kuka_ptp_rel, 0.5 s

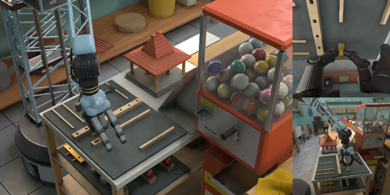R joints 16 58 -12 78 18 42 -33, 812 -320 916, 7 0 -100, 100 -4 7, 7, tips 0 -18 176, 30 118 163, 0 13 178, -30 117 163. Torso joints 622. Camera 1872 -1013 2041, -59 52 -62, 68 74 -2

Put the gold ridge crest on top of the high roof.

PTP_REL {A1 -8.86, A2 -11.39, A3 -1.31, A4 14.75, A5 -0.30, A6 -3.32, A7 5.53}
GRIP(0.0)
SET_thumb({thumb_x 0.0, thumb_y 4.6, thumb_z -2.1})
SET_index({index_x 0.0, index_y -9.3, index_z 5.9})
SET_middle({middle_x 0.0, middle_y -6.1, middle_z -3.1})
SET_ring({ring_x 0.0, ring_y -3.7, ring_z 2.2})
SET_torso({t1 -1.5})
